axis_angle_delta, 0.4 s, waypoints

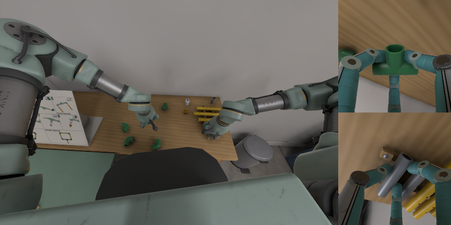R 358 -282 32, 13 -2 -99, 97 -18 13, 32, tips 0 -13 150, 23 18 147, -23 18 147. L 462 63 72, 32 0 -95, -80 53 -27, 29, tips 0 22 145, 17 -10 146, -22 -14 146. Base. Head -7 53. Camera 98 -10 600, 60 -7 -80, -12 -99 0

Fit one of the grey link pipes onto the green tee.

right position: 0.5 -0.1 0.2; rotation: 0.36 -0.91 -0.19 0.6; gripper: 1.7; thumb: 0.0 2.1 -1.0; index: 0.0 -0.7 -0.1; middle: 0.0 -0.7 -0.1
left position: -0.1 0.7 0.0; rotation: 0.33 -0.06 -0.94 19.9; gripper: 1.5; thumb: 0.0 -3.0 -1.9; index: -4.0 1.7 -3.2; middle: 4.3 2.3 -3.7
base: 0.0 0.0 -0.1
head: -0.1 0.0
